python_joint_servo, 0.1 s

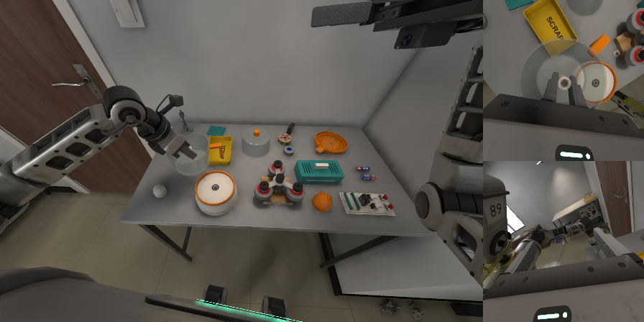R joints 55 22 -9 107 -61 84 -8, 364 -61 1297, -22 97 -7, 94 20 -28, 110. L joints 33 56 -31 122 -116 85 9, 430 222 963, 34 -26 -90, -61 -79 -1, 20. Torso joints 446. Base. Head 9 49. Camera 117 12 1316, 65 10 -75, 16 -99 0
right.servo_j([0.965, 0.377, -0.158, 1.872, -1.063, 1.470, -0.134])
right.gripper.move(0.110)
left.servo_j([0.570, 0.973, -0.543, 2.136, -2.022, 1.484, 0.150])
left.gripper.move(0.020)
torso.move(0.446)
base.move(0.000, 0.000, 0.000)
head.move(0.157, 0.855)

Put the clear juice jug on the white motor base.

left.servo_j([0.606, 0.917, -0.590, 2.238, -2.011, 1.539, 0.169])
left.gripper.move(0.008)
